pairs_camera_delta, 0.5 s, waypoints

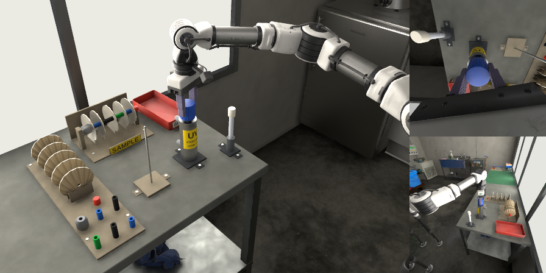R -50 -83 1110, 1 80 60, -55 51 -67, 45. Base. Camera 1572, -1 -80 -60

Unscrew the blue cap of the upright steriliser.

position x=-1 y=-2 z=+2 rotation rx=-0.7 ry=-26.7 rz=-19.0 grip=+11 | base forward=+0 left=+0 turn_left=+0.0
